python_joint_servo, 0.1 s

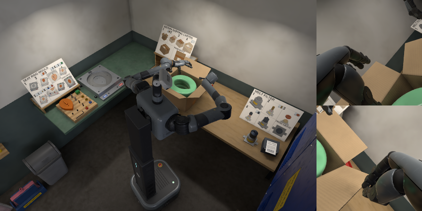R joints 88 37 -84 91 57 -45 53, 666 100 354, 12 9 -99, 81 57 15, 0, tips 16 40 123, 24 52 124, 6 50 124, -13 52 121. L joints -2 62 4 116 64 -34 1, 615 363 342, 48 -18 -86, -81 29 -52, 96, tips 17 13 122, 29 -106 123, 6 -107 125, -18 -107 121. Torso joints 835. Base. Camera -487 -825 1694, 36 55 -75, 82 -57 -2
right.servo_j([1.528, 0.651, -1.459, 1.595, 1.001, -0.793, 0.931])
right.gripper.move(0.000)
right.move_thumb(0.016, 0.040, 0.123)
right.move_index(0.024, 0.052, 0.124)
right.move_middle(0.006, 0.050, 0.124)
right.move_ring(-0.013, 0.052, 0.121)
left.servo_j([-0.040, 1.079, 0.066, 2.020, 1.113, -0.599, 0.023])
left.gripper.move(0.096)
left.move_thumb(0.017, 0.013, 0.122)
left.move_index(0.029, -0.106, 0.123)
left.move_middle(0.006, -0.107, 0.125)
left.move_ring(-0.018, -0.107, 0.121)
torso.move(0.835)
base.move(0.000, 0.000, 0.000)

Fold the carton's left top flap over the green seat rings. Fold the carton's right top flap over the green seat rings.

right.servo_j([1.528, 0.643, -1.460, 1.581, 1.008, -0.788, 0.921])
right.move_thumb(0.017, 0.043, 0.122)
right.move_index(0.024, 0.049, 0.124)
right.move_middle(0.006, 0.050, 0.123)
left.servo_j([-0.029, 1.079, 0.056, 2.009, 1.116, -0.599, 0.020])
